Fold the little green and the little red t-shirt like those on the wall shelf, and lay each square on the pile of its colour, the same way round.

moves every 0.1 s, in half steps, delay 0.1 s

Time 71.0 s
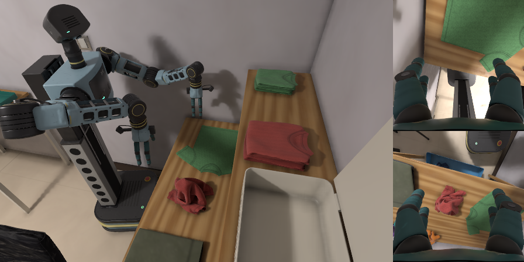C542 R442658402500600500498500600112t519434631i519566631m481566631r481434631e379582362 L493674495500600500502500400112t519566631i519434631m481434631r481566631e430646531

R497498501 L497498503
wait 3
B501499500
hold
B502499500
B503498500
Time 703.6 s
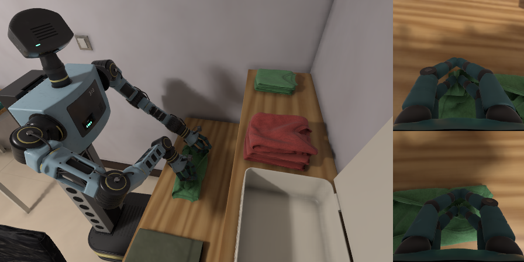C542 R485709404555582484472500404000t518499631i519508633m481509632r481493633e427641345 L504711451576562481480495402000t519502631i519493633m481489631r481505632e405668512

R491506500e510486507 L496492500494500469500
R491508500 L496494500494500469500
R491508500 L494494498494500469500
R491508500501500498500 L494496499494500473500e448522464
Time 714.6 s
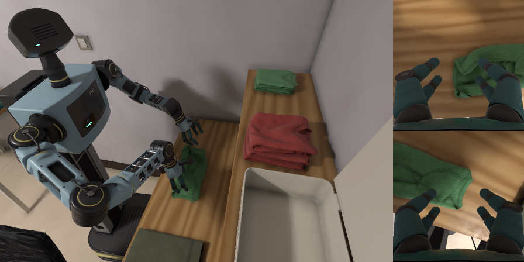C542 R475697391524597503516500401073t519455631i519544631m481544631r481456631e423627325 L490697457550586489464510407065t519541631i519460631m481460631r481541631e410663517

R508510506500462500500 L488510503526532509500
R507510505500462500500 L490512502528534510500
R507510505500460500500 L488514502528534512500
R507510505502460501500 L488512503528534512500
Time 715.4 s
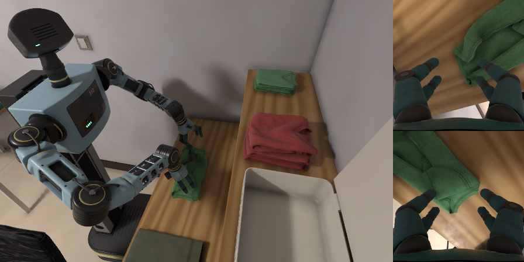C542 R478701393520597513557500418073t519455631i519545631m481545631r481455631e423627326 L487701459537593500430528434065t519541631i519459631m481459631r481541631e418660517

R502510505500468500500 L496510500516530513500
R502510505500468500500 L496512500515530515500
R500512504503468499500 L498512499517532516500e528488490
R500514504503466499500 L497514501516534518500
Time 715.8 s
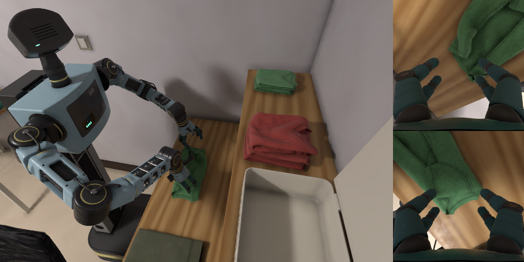C542 R478703394517597517572500431073t519455631i519545631m481545631r481455631e424628327 L486703459530595503417527451065t519541631i519459631m481459631r481541631e422658516

R500516504503464499500 L498514499518536519500
R500516504503464499500 L498516499518536519500
R498516504501462498500 L501516498518538519500
R498516504503462499500 L501516498518538519500
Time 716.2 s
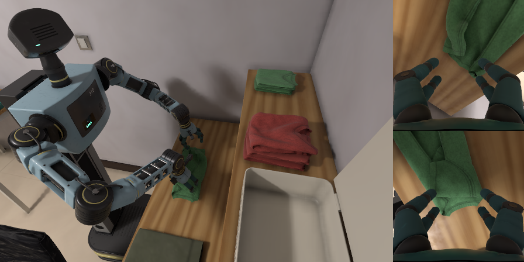C542 R478706395513597522585500447073t519455631i519545631m481545631r481455631e424629328 L486706459520598508407522472065t519541631i519459631m481459631r481541631e427656513

R498518504503464499500 L499516497517536521500
R498516504503466499500 L499516497516536518500
R497516503501468498500 L500516496514534517500
R497512503501470498500 L499514497515530515500
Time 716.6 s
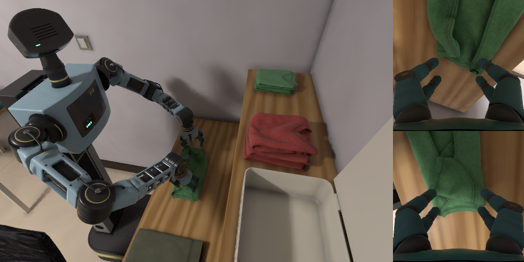C542 R478709396509596525594500466073t519455631i519545631m481545631r481455631e424630329 L486709459512598515401513495065t519541631i519459631m481459631r481541631e431655509

R497512503501474498500 L502512496511526514500
R499510502503478499500 L501510498510522511500
R497508501502484501500 L499506497508516508500
R497504501500490500500 L499504497507512505500
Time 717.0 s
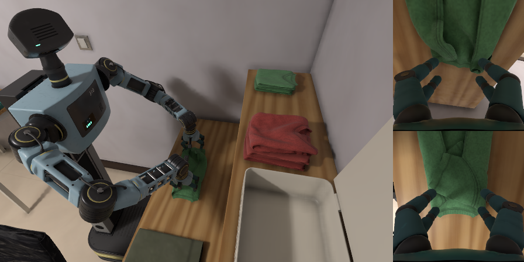C542 R478711396505596527598500481073t519455631i519545631m481545631r481455631e425631330 L486712458506598520401504510065t519541631i519459631m481459631r481541631e433655505

hold
hold
hold
hold
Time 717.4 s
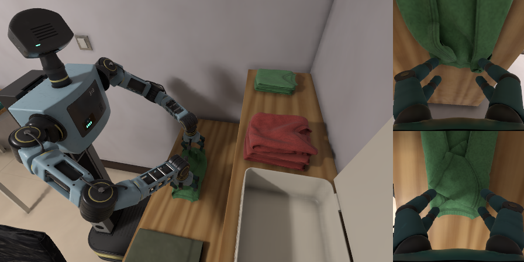C542 R478712396505596527599500484073t519455631i519545631m481545631r481455631e425632331 L487712458506597522401503514065t519541631i519459631m481459631r481541631e434655505

R498504499504500500500 L497504501
R498510499507500499500 L498510499503500499500
R499518497512500498500 L496518498507500499500
R499524497515500496500 L497524497510500498500
R498526495517500496500 L496526498510500498500
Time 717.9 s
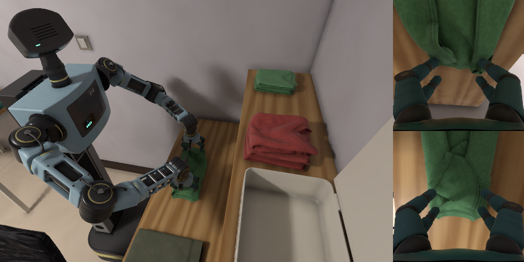C542 R478714396505595531599500484073t519455631i519545631m481545631r481455631e423634330 L486714458506597524401503514065t519541631i519459631m481459631r481541631e434655503

R497524497514500497500 L498524499508500497500
R496518498510500498500 L498518499
R498512499507500499500 L497512501
R498508499505500498500 L497508501
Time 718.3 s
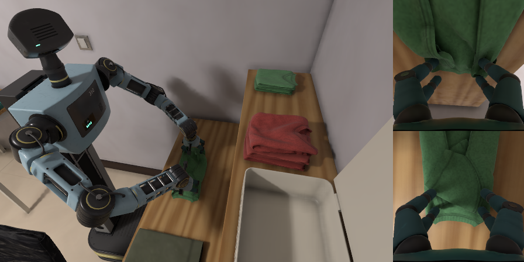C542 R478718396506592538599500484073t519455631i519545631m481545631r481455631e421637329 L486718458507596528401503514065t519541631i519459631m481459631r481541631e434656501

R498506499 L497506501
R496502498
R497502497
R496500494 L500502500
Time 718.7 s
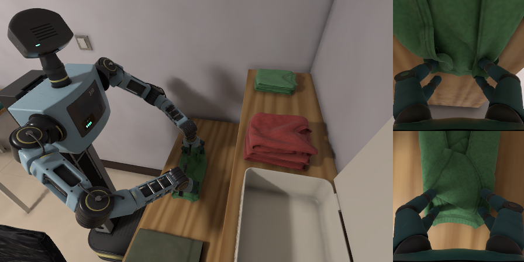C542 R478719396507591540599500484073t519455631i519545631m481545631r481455631e421637329 L486719458507596528401503514065t518541631i519459631m481459631r481541631e434656501

R495500491
R494500489 Li500500501
R493500486 L498502499
R493500486 L499502497
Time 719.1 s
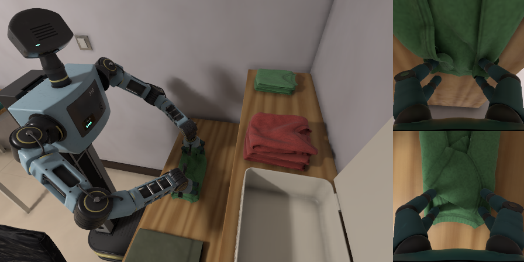C542 R478719394507591540599500484073t519455631i519545631m481545631r481455631e420637327 L486719458507596528401503514066t518541631i519459631m481459631r481541631e434656501

R494500484
R494500484m500500501 L500502496
R494500484 L498502495
R494500484 L497502492i500499500
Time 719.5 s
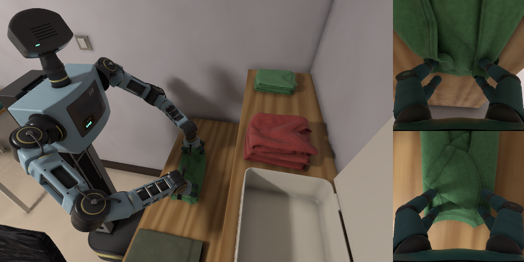C542 R477719392507591540599499484073t519455631i519545631m481545631r481455631e418637325 L487719457507596528401503515066t518541631i519459632m481459631r481541631e434656500

R493500482 L496502489t501500501
R492500479 L495502487
R492500479 L496502485
R492500479 L495502482498500499500
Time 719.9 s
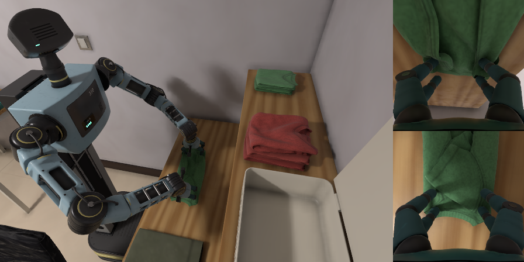C542 R476719388507591540599499484073t519455631i519545631m481545632r481455631e417636323 L486719456507596528401503515067t519541631i519459631m481459631r481541631e435657499

R492500479 L495502481i500500499
R492500479502502501500m500500499 L495502481498502499500
R492500477 L495502481
R492500477499502502500 L495504481500502500500t500499500
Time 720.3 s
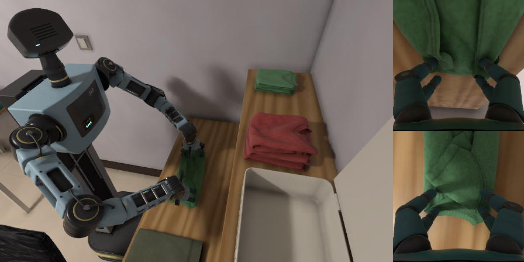C542 R475719385507591540599499484073t519455631i519545631m481545631r481455631e415636321 L486719453507596527401503515067t519541632i519459631m481459631r481541631e435657497

R492500479 L495504481
R493498482 L495502482t500499499
R494500484500502500500 L494502484498500499500
R495500487 L495502487i500501501
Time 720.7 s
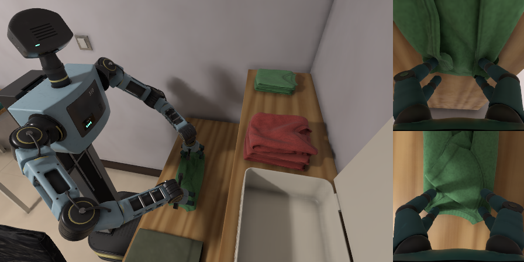C542 R474719381507591540599500483073t519455631i519545631m481545631r481455631e413635319 L485719449506596527401502516066t518541631i519458630m481459631r481541631e435657494

R494500489 L497502488
R495498491 L498502490
R496498494m500499501
L497500497t501501501
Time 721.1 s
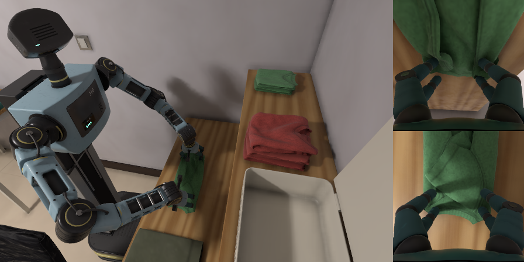C542 R473719379507591540598500483073t519455631i519545631m481545631r481455631e412635318 L485719447507596527401502516065t518540630i519459631m481459631r481541631e435658493

hold
R500496500 L498496499
R498490499500502500500e505490498 L497492501499500497500
R498480499 L497482503497498497500
